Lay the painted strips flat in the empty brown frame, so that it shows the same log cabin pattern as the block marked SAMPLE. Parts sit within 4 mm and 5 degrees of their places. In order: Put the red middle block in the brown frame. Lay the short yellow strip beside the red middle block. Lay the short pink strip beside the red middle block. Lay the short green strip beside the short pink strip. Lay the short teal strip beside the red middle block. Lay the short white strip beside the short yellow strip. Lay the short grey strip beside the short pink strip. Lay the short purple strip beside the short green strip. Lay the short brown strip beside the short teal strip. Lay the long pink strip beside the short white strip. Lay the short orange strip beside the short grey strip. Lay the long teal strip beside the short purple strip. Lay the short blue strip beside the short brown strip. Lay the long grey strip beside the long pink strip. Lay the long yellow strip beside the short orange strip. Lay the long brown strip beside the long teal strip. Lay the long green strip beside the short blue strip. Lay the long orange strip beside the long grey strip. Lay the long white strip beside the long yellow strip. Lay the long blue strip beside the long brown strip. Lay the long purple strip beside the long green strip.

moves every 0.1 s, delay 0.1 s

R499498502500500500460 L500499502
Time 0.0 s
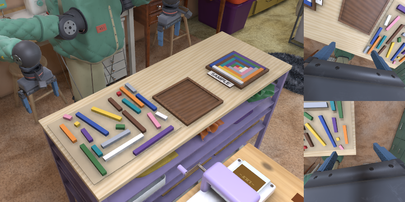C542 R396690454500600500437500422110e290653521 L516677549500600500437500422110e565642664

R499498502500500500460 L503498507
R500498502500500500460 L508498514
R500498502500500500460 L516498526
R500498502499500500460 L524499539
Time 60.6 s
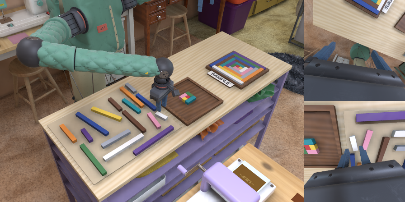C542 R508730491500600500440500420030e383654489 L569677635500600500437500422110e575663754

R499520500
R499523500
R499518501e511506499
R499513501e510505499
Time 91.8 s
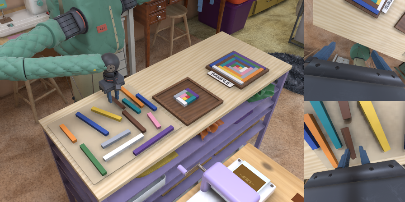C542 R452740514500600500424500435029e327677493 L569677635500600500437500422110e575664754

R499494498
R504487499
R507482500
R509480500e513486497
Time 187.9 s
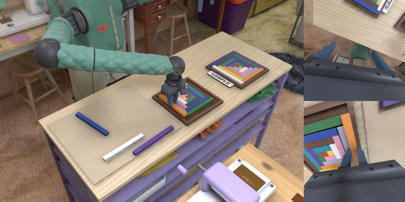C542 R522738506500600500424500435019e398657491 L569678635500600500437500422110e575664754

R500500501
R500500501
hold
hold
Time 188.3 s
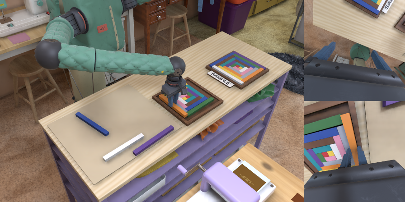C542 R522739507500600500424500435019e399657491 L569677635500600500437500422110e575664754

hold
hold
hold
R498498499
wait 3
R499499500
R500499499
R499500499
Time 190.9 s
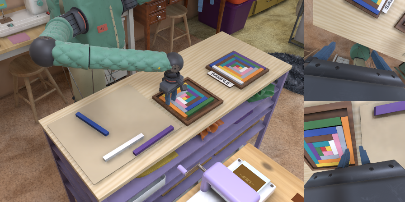C542 R519732503500600500432500427029e392655490 L569678635500600500437500422110e575664754

R468498465500473500500e475514494
R469499466500472500500e476513495
R470499468500472500500
R472499470500473500500
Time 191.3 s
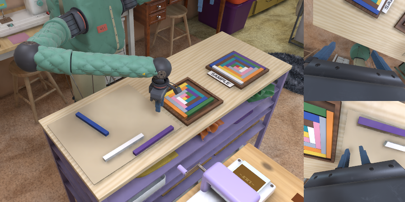C542 R505728486500600500470500404029e378659488 L569677635500600500437500422110e575664754

R471499470499472500500
R471499470499472500500e482510498
R471498469500473500500e483508499
R470498468500473500500e485510499
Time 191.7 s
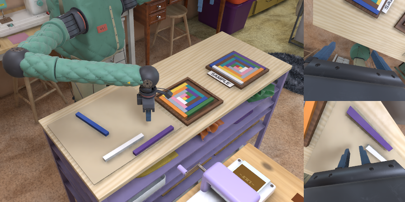C542 R493728473500600500512500401029e366665486 L569677635500600500437500422110e575664754

R468499467499473500500e482510500
R467498465499473500500
R467499464500476500500
R469502467500481500500
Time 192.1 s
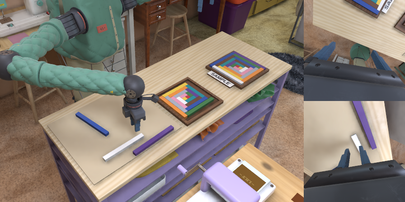C542 R481728459500600500546500411029e355669487 L569677635500600500437500422110e575664754

R477504475499489500500e494506500
R486505486
R494502495
R498499500500500500500
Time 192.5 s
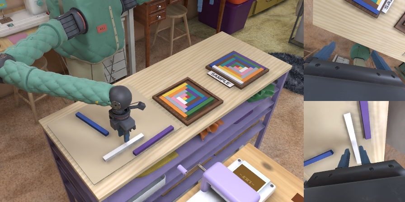C542 R470730446500600500565500424029e349672487 L569677635500600500437500422110e575664754

hold
hold
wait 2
R501498502
hold
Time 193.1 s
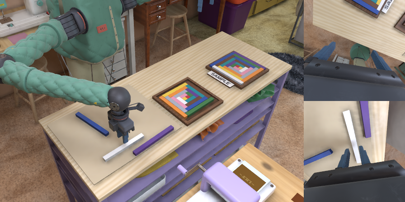C542 R469731445500600500565500424029e348672487 L569677635500600500437500422110e575664754

hold
R500498502
hold
hold
R500509501
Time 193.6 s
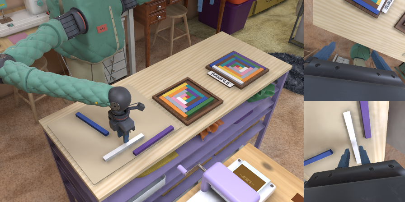C542 R469731446500600500565500424029e349672487 L569677635500600500437500422110e575664754

R500519501
R499522501
R499518501
R499513502e508501498
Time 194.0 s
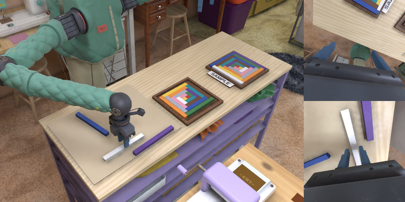C542 R470737446500600500565500424029e349675486 L569677635500600500437500422110e575664754

R500508502e509500498
R501503502
R500502501
hold
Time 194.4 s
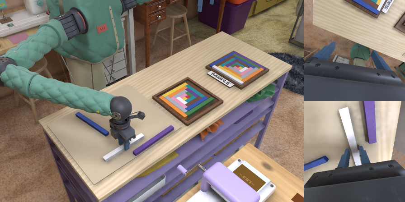C542 R470742446500600500565500424029e349676486 L569677635500600500437500422110e575664754

hold
R499497501500500500488
hold
hold
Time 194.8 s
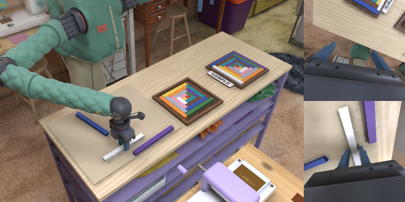C542 R469743446500600500565500424029e349676486 L569677635500600500437500422110e575664754

hold
R500497502
R500490502
R500481501
R500477501
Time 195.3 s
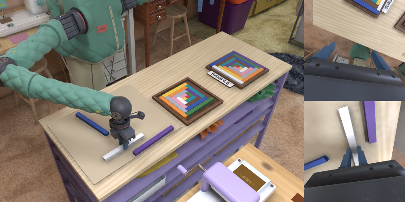C542 R469741446500600501565500424019e349676486 L569677635500600500437500422110e575664754

R500478502
R500486501
R500494501
hold
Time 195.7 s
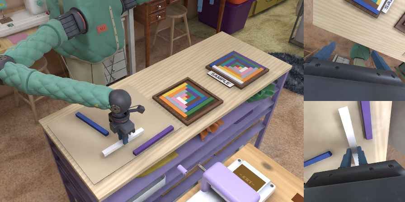C542 R469734446501600500565500424019e349674487 L569677635500600500437500422110e575664754

hold
R504496508
R509493518e511494499
R516490530e514491499
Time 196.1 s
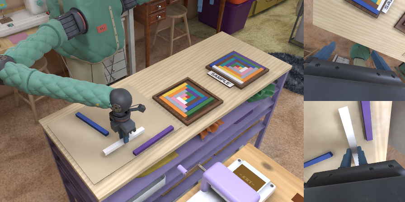C542 R470733447501600501565500424019e349674487 L569677635500600500437500422110e575664754

R523488541e520491498
R528490549e525492497
R530492552e526489498
R529495553
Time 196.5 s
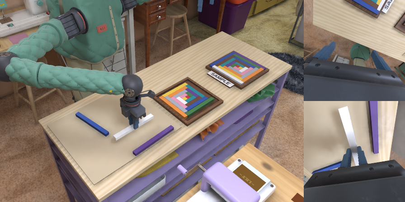C542 R479730463500600500565500424019e354670487 L569677635500600500437500422110e575664754

R529497553500500500500
R530498554e536492498
R530498553e538488500
R530498553e541489501
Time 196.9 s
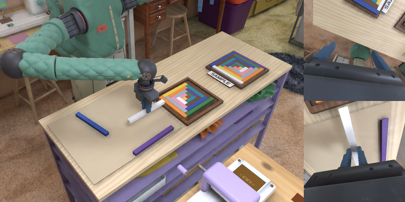C542 R492729486500600500565500424019e365665486 L569677635500600500437500422110e575664754

R530498554e542492501
R529498553e542493502
R529499553e545492504
R529499552e546492506
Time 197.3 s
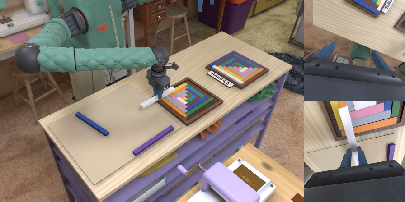C542 R506729512500600500565500424019e380660487 L569678635500600500437500422110e575664754

R527498548500501500500e545493507
R523499542e541495507
R519500536e534497506
R515503529e530500506
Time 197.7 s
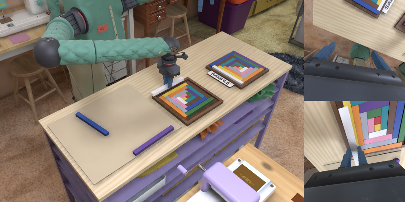C542 R516729530500600499565500424019e397656491 L569678635500600500437500422110e575664754

R511507521e524504504
R507513514e520507502
R504516508e515509500
R501514502e510510499
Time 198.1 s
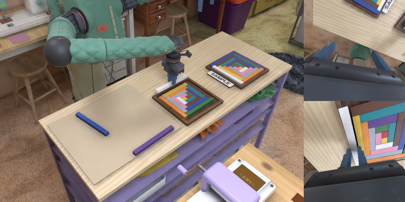C542 R522734541500600500565500424019e406656493 L569677635500600500437500422110e575664754

R501510499e508509499
R501505498
R500503498
R499501499
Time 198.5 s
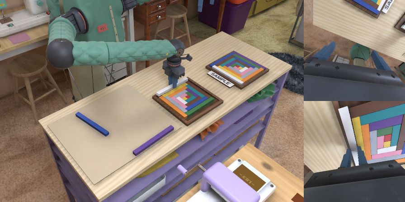C542 R523738540500600500565500424019e408658492 L569678635500600500437500422110e575664754

R499500499
hold
R499500500
hold
hold
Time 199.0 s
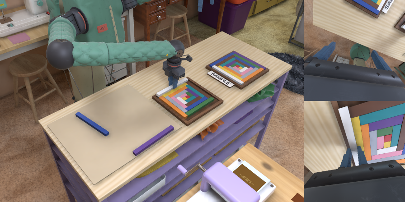C542 R523739540500600500565500424019e408658492 L569678635500600500437500422110e575664754

hold
hold
hold
R498499498
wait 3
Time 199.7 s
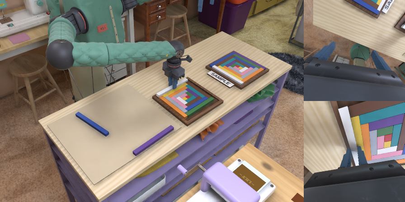C542 R523739540500600500565500424019e408659492 L569678635500600500437500422110e575664754

R499499500
R499500500500499500500
R499501500
R499502500
R499502500
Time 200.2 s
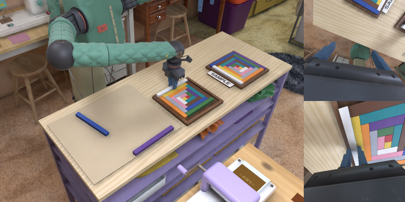C542 R523740540500600500565500424019e408659492 L569678635500600500437500422110e575664754

R499501500500500499510
hold
R499499499500500500500
hold
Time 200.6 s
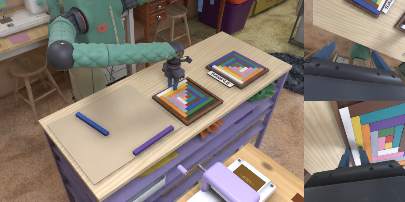C542 R523741540500600500565500424029e408660492 L569678635500600500437500422110e575664754

hold
hold
R498489500
R494478498500502500500e498493502
R482469490500507500500e481489499
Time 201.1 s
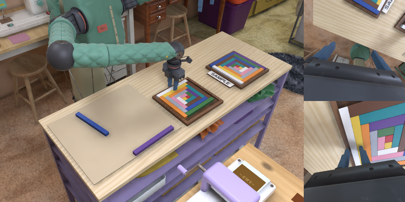C542 R523741540500600500565500424029e408659492 L569678635500600500437500422110e575664754

R468467481500513500500e465491496
R455478472500518500500e452497493
R446491466500522500500e444505492
R444498465500524500500e442510493
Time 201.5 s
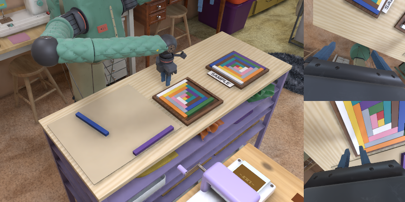C542 R511728532500600500550500414029e392655490 L569677635500600500437500422110e575664754

R443500465501526500500e442512496
R445499466500526500500e443512499
R444499465500528501500e443516501
R444499466500528501500e444519503
